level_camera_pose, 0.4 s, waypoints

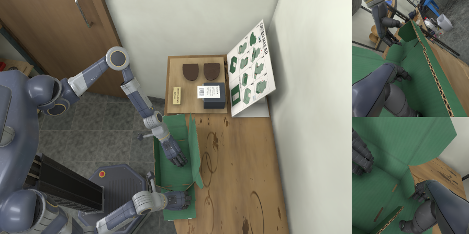R -84 1133 180, -1 99 14, 100 0 8, 60, tips 15 10 125, 21 85 126, 4 85 125, -13 85 122, -28 88 109. L -84 1146 375, 35 93 5, -26 5 96, 81, tips 10 6 123, 17 -85 126, 4 -96 125, -12 -97 122, -28 -97 106. Base. Camera 2022, -7 89 46, 100 8 0
R479783295499599514600500508060t500500500i500500500m500500500r500500500l500500500 L479786344535593505474505596081t500500500i500500500m500500500r500500500l500500500 B500500500

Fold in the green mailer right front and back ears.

R479783296497599511600502507063t500499500i500501500 L479791344534594506474503596083t505496501i504489500
